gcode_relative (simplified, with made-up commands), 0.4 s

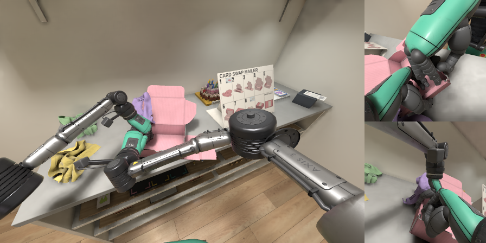R 487 155 82, 49 18 -85, 87 -15 47, 0, tips 21 44 80, 17 51 125, 6 44 74, -10 40 66, -22 39 60. L 541 138 39, 6 23 -97, 21 95 24, 29, tips 14 -20 124, 21 -64 126, 4 -64 125, -11 -44 116, -21 -42 51. Base. Head -6 33. Camera 146 -10 489, 75 -8 -66, -10 -99 1

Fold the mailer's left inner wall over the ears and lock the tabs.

T2 G91 G1 X0.0 Y0.0 Z0.0 A0.0 B0.0 C0.0 S0.0
T2 M100 (thumb) 0.6 -14.1 1.4
T2 M100 (index) -0.2 15.2 -3.2
T2 M100 (middle) 0.0 14.2 -4.5
T2 M100 (ring) -1.2 -8.3 5.9
